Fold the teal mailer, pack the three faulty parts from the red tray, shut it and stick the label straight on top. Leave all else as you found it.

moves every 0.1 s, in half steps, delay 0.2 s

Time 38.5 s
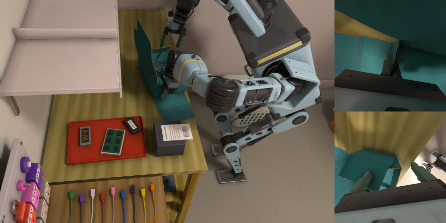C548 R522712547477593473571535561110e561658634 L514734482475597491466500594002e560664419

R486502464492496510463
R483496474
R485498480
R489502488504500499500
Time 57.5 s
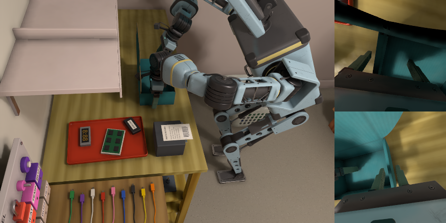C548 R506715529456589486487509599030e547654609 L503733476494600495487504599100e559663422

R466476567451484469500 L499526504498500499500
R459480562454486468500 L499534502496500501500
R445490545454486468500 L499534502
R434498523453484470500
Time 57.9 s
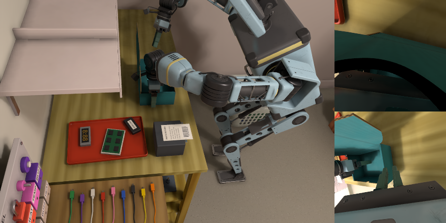C548 R502706542479585451483546587006e556663630 L503735478499600497488503599098e557666426

R432504509455484471500
R434506502457486471500
R430506488471492480500
R424508469
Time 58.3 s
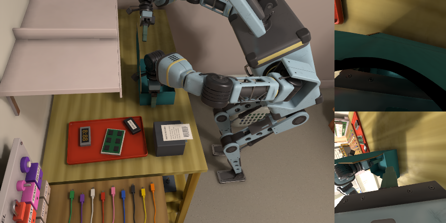C548 R489705547504565424488576564000e553677629 L503735478499600498488502599097e557666426

R446508447
R477510434e477494446
R505508451e497494491
R526504479e508498526
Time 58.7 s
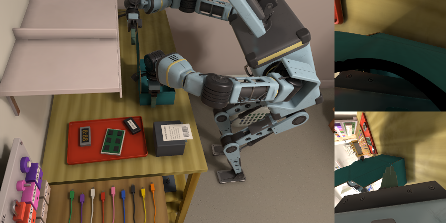C548 R477706538510557419492582557000e543681612 L503735478499600498488502599097e557666426

R536502499e517500545
R541502503e522502549
R540500498503500511500e527494553
R540498492508502528500
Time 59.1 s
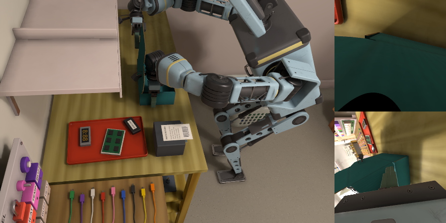C548 R483706534509558419492582557000e544681614 L503735478499600498488502599097e557666426

R542494476511504537500
R541490459512504542500
R527488442511504544500
R510488430511504544500
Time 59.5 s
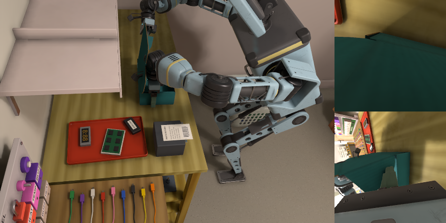C548 R493706530494563423477574563000e550678626 L503735478499600498488502599097e557666426

R484488427509502537500e479456460
R460486434508502528500
R463492459505502516500
R482500484
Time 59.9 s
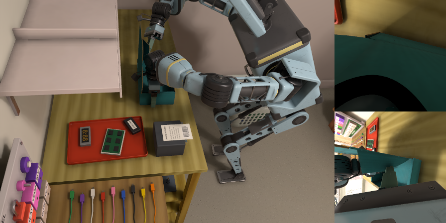C548 R493703516473564428458560569000e550670623 L503735478499600498488502599097e557666426

R516506501499500502500
R551508506
R568508510
R571510508501500498540 L501530498
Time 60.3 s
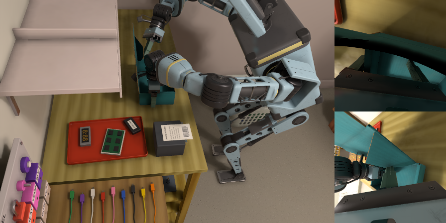C548 R494702513469563429456557570000e548667619 L503735478499600498488502599097e557666426

R563520506516504489540e510464501 L504508489
R554532501537510478540e493446462 L511476474e509474490
R540544486549512472540 L514442463496498501500e522462471
R523554474552514471540 L517418461506500502500e533456456
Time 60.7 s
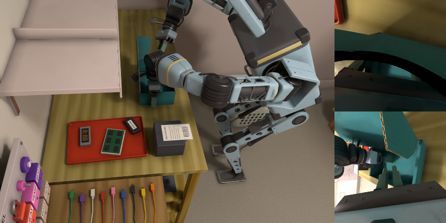C548 R509706515471571435460553575020e552663624 L503734477500600497488503599100e557666425

R508566469552514471538 L516416457527500502500
R497572472552514471500 L514416452548500507460
R487574475552514471500 L516426438560500509460
R479568481551512472500 L515438427565502508460
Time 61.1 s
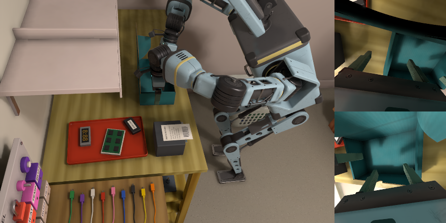C548 R513718510484594470478526594078e545654603 L507717468498599510488490599100e564659415

R464552488533508481500 L492462428565502508460
R452538493513504492500 L465480432565500508460
R456526498 L443494450563500508460e509558484
R473520498 L429500466560500509460
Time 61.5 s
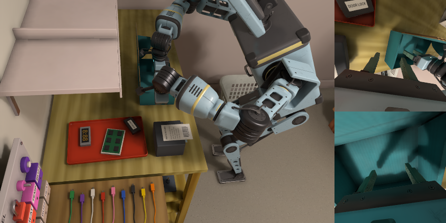C548 R509730506500600499487500599080e541661575 L508706455492586550490449586057e580667393

R488518498 L449502483540500507472
R496518501 L480502496516500503500
R499520502 L497498501
R499526502
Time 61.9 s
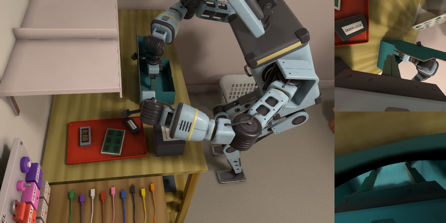C548 R502735505500600500488500599079e540666571 L496706447488558581494418557000e579679393

R499528502
hold
hold
hold
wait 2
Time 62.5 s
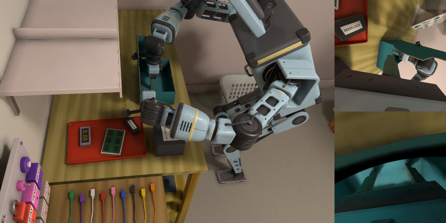C548 R502735505500600500488500599079e540666571 L496705447488557581495418557000e579679393

hold
L496500501
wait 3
L461504508
L432508522
L440512548
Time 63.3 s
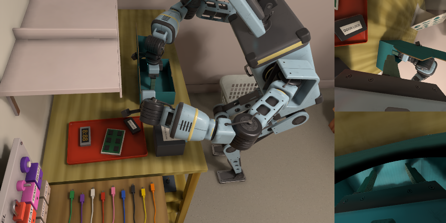C548 R502735505500600500488500599079e540666571 L496705447488558581495418557000e578679393

L470510560
R499530502 L503504547
L529502526e526494471
L539502509
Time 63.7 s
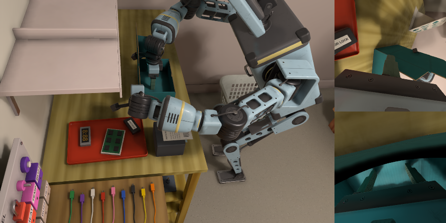C548 R502735505500600500488500599079e540666571 L486706456488558581495418557000e568680403

L540502507499500502500
L539500515492498512500
L539496523484496524500
L536494539481496534500
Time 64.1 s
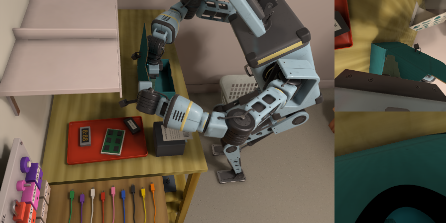C548 R502735505500600500488500599079e540666571 L493706460487558581495418558000e575679396

L529490554479496539500
L511488564477496539500e507464498
L490490570477496537500e486460517
L464488566483498532500e467468531
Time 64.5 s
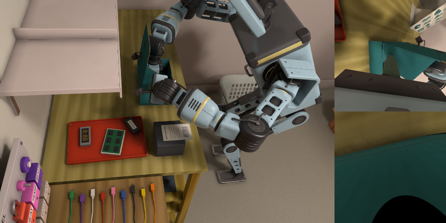C548 R502735505500600500488500599079e540666571 L501705467469563571511428569000e584676389

L447490552488500523500e458480539
L457494528494500513500e472488527
L486500510
L524504504
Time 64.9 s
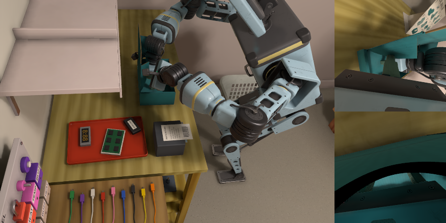C548 R502735505500600500488500599079e540666571 L495702480453563562524442578000e578669395

L554508507
L570510510
R503524503 L575512510497498497500
R520502504e502484513 L580508505485492480500e521464492
